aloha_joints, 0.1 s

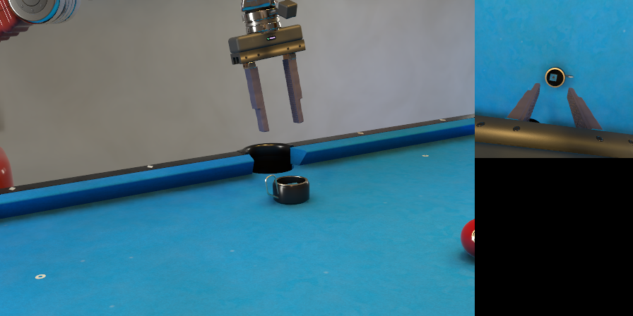R joints -53 63 29 0 79 58, 511 654 913, 9 12 -99, -7 -99 -12, 60. Camera 1433 123 1105, -88 42 -24, 44 90 -5
[-0.929, 1.106, 0.511, -0.004, 1.376, 1.006, 0.47]

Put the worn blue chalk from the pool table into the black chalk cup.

done
